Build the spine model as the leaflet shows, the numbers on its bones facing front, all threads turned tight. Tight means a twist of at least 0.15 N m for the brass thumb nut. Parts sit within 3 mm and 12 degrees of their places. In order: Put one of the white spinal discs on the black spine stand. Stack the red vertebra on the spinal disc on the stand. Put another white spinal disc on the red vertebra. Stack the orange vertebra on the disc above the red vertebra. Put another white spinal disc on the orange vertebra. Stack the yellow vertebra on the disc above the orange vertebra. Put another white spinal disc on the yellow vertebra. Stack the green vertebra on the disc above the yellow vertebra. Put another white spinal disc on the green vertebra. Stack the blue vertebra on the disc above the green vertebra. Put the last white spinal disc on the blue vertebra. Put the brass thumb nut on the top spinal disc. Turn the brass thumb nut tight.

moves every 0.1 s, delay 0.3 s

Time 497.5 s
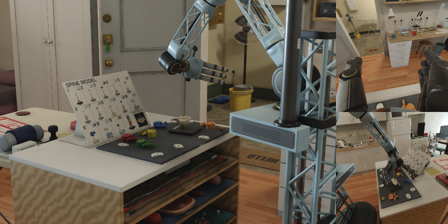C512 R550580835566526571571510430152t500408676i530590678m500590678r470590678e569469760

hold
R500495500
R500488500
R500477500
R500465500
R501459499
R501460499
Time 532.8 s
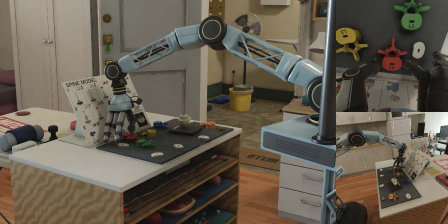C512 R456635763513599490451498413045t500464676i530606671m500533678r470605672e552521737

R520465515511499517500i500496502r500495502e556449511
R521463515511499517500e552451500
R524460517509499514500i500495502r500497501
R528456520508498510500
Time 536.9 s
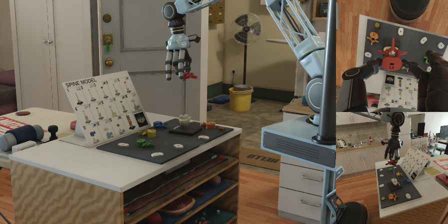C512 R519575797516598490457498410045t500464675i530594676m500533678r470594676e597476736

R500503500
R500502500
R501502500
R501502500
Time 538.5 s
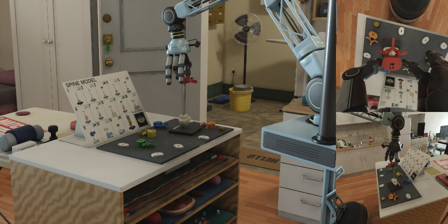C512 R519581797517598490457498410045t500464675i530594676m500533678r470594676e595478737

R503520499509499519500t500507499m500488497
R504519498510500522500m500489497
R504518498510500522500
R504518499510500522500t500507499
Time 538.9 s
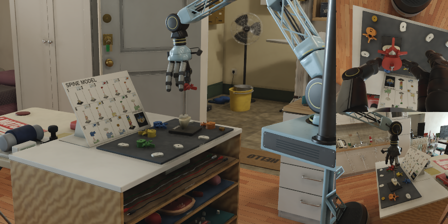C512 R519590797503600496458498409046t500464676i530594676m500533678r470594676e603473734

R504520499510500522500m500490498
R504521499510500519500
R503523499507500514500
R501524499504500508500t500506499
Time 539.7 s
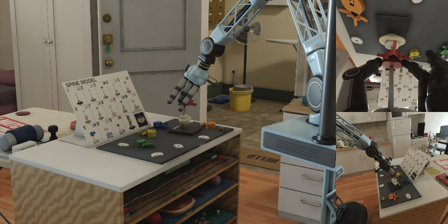C512 R520609796456588519458499409046t500464676i530594676m500533678r470594676e619468736

R501510500
R500507500
hold
hold
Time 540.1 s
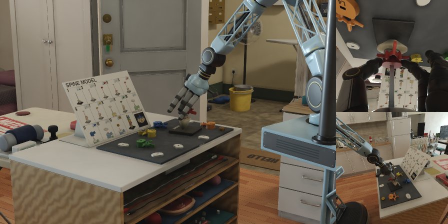C512 R520617796456588519458499409047t500464676i530594676m500533678r470594676e617472740

hold
Rt500505499i500501500m500492498r500501500
Rt500497502i500507497m500503502r500507497
Rt500473506i500516491m500525505r500517491
Rt500455503i500521487m500547503r500521488
R500501500t500449498i500521486m500551498r500516490
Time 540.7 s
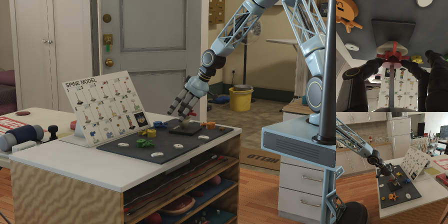C512 R520618796455587519458499409047t500464676i530595676m500534678r470595676e617472741

Rt500466495r500515489
Rt500481495i500510493r500510491
Ri500506495
Rt500495498m500502499
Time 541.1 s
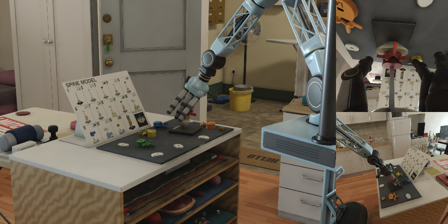C512 R520619796456587519458499409137t500420680i530617663m500581681r470615665e617472741

R500498498500500499500
R501492492500501497500r500501500
R500486484500502495500t500501499m500498500r500501500
R499482474500504493500t500504500m500495500
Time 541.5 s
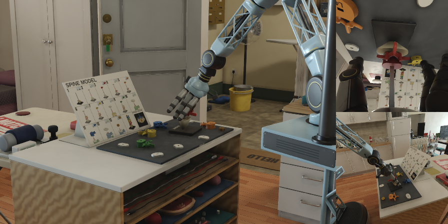C512 R520619796456588519458499409152t500409677i530624657m500590678r470624657e616472740

R499481469500505492500t500504500e483481457
R496481464500505491500t500506500m500494500e488484462
R490485460499504491500t500508500m500493500e488489469
R478493457498503493500t500510500m500490500e484496479
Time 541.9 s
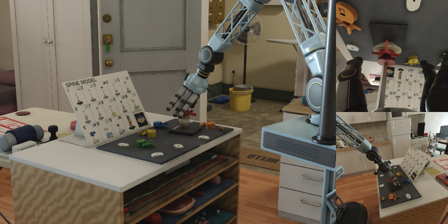C512 R521613788463591521454502411152t500411676i530625657m500586678r470625657e610465725

R465502460497502496500t500509499m500490499
R455510464497501498500t500508499m500490499
R450515467497500501500t500506499m500490499
R448517468498499503500t500506500m500489500
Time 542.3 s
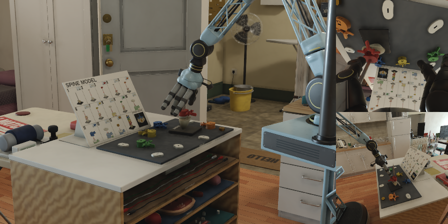C512 R514608771474594521450505414133t500420677i530625657m500577679r470625657e603463716

R449516470498498503500t500507500m500489500
R449517471498498503500t500508500m500488501
R448517471498498504500t500509500m500488500
R450517472499499505500t500509500m500488500
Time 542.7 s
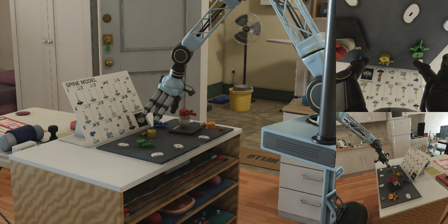C512 R492614756473595517450501413113t500427676i530625657m500564678r470625657e588470715

R453518475499499505500t500509500m500488496
R461519480499499504500t500509500m500488491
R474517490t500509500m500489486
R487512497500500502500t500509500m500490486
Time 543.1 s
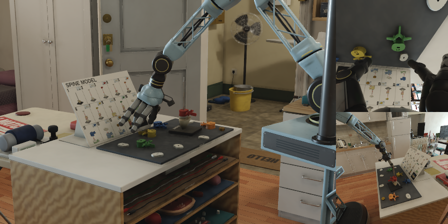C512 R470622744468594514452497413090t500436676i530625657m500550678r470625657e572479713

R495505499t500509499m500497493
R500501500t500510495m500496496
Rt500511489m500498498
Rt500511485
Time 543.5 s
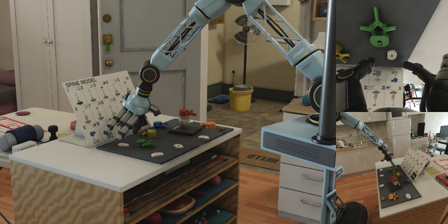C512 R460629739466593513452495412065t500446676i530625657m500535663r470625657e566484713

Rt500510487
Rt500503494
Rt500501497
Rt500500498
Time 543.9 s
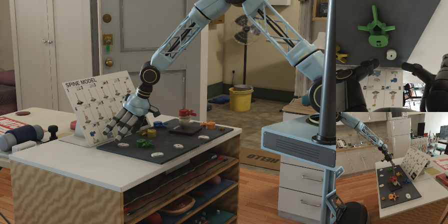C512 R460629739465593513452495412049t500460665i530625657m500533660r470625657e566484713

R500500501t500502498
R498502501499500497500t500500503i500499501m500497499r500499501
R496504502497501493500t500499502i500500501m500501500r500499500
R493508504494501488500t500499501m500499500
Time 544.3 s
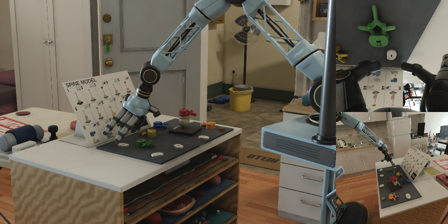C512 R460629739465593513452495412046t500463658i530625657m500532660r470625657e566484713

R491511505492501484500t500502498m500501500r500501499
R490516505492501482500m500501500
R490520503492502483500i500501498
R493520502494501488500
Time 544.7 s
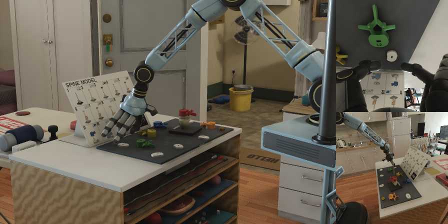C512 R458631741478597508451496413046t500463659i530624658m500532660r470623658e561493720

R497518502i500503497
R500513500500500499500
R500508500t500503500i500504496m500499500
R500505500t500507500m500495500
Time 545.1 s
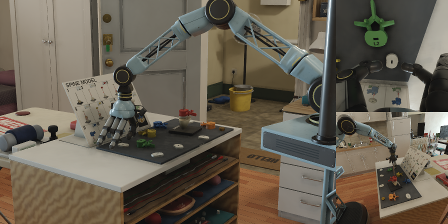C512 R455639742499600498449498414045t500465658i530621661m500533660r470625656e552508725

Rt500510500m500492500
Rt500505500m500490500
Rt500503500m500495500
Rt500498500m500500501
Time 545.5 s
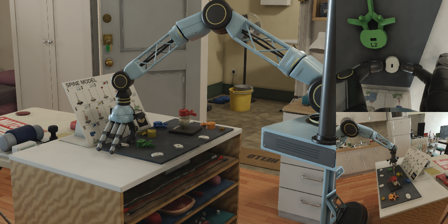C512 R455643742499600499449498414039t500468658i530620661m500530660r470625656e551509725

Rt500499499i500504496m500498499r500498502
Rt500501499i500502499m500496498r500494505
Rt500503499i500500499m500494498r500493506
Ri500499501r500493505
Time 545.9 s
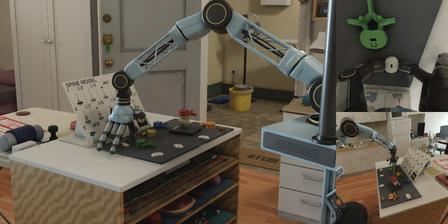C512 R455643742499600499449498414031t500471658i530619662m500525660r470625657e551509725

Ri500496503r500493505
Rt500503499i500493505m500496499r500493505
Ri500496503r500495504
R500500500i500496502r500496503
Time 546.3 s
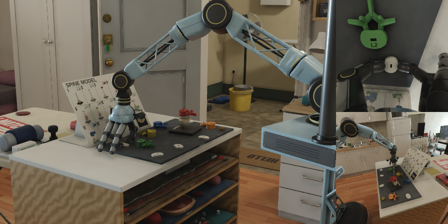C512 R455642742499600499449498414027t500472658i530619662m500523659r470616663e551509725

R500496500i500497502
R501490501500501500500
R506477506501504503500t500504499i500498502m500495499r500498501
R512465512503508506500t500505498i500496502m500494498r500497502
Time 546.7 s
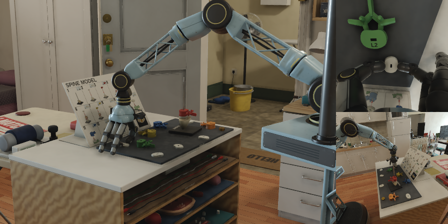C512 R455642742499600499449498414027t500472658i530612667m500523660r470611667e551509725

R520458518505512510500i500495503m500493497r500495503
R526460523505516512500t500506498i500495503m500491497r500494504
R530461528504518512500i500494504m500491496r500493504
R531460529502519511500t500507497i500493504m500490496r500493504
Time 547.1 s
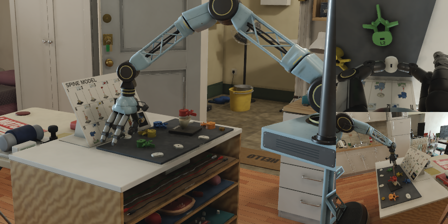C512 R460629747490599504439497420027t500473658i530608669m500523660r470608669e560495722

R531460530501520510500
R532460531500521508500i500495502m500489495r500494503
R533460532498521506500i500495502r500495502
R533460532497521505500
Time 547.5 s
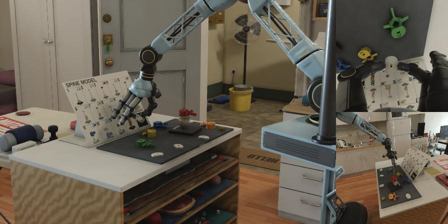C512 R472611759475596513420487441027t500473658i530601673m500523660r470601673e578477718

R533460534496521504500i500497502r500497501
R533461533495521503500
R535462535494522501500
R536463535492522499500
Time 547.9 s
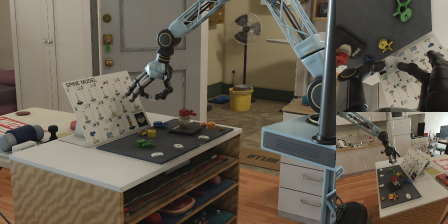C512 R489592776472594518406477474027t500473658i530596676m500523660r470595676e592467714

R536467535491521496500
R537471537490521493500
R536481536488520491500
R535492534488519489500
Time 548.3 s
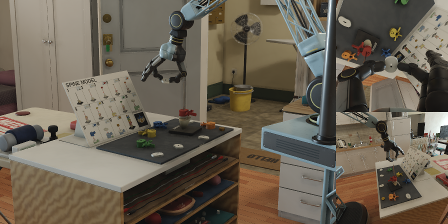C512 R503578789478596516403477505027t500473658i530595676m500523660r470595676e601463713

R527501526490515490500
R517507516493510492500
R509506508497505495500
hold
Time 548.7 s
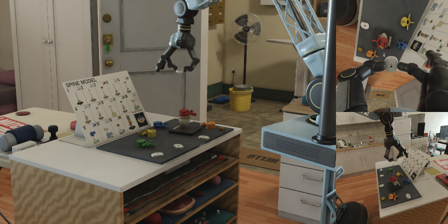C512 R517573803494600503406493534027t500473658i530595677m500523660r470595676e599467721

R500500500500500499500
hold
R500501500
R500500496501501501500
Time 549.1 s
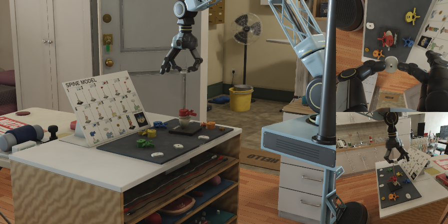C512 R520574805498600501408498538027t500473658i530595677m500523660r470595676e597469724

R500500492502502503500
R499502486502503505500
R499504482502504506500
R499505484502504505500
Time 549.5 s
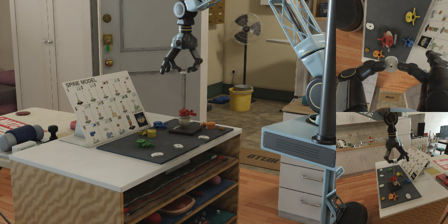C512 R520574803497600502408496540027t500473658i530595677m500523660r470595676e598468722

R499506490502502503500
R500505496
R500502499
hold
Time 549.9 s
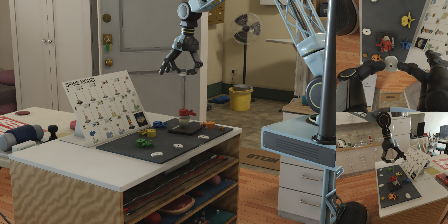C512 R519577797490599505411489544027t500473658i530595677m500523660r470595676e601464717

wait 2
R500501500
hold
R500502500
R501503500
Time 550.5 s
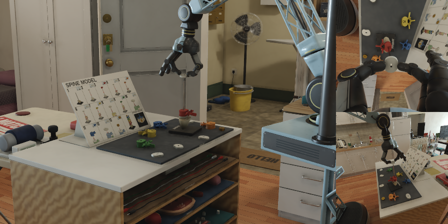C512 R519577797490599506411488544027t500473658i530595677m500523660r470595676e601464717

R501504500
R500505500
R500505500
R500505500500500501500
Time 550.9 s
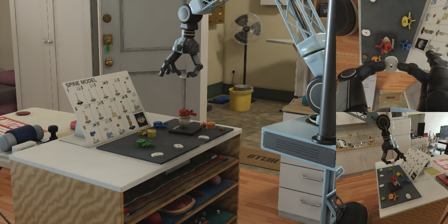C512 R519578797490599506411489544027t500473658i530595677m500523660r470595676e601464717

R501505500
R501505500
R500506500499501498500
R499506500498501496500
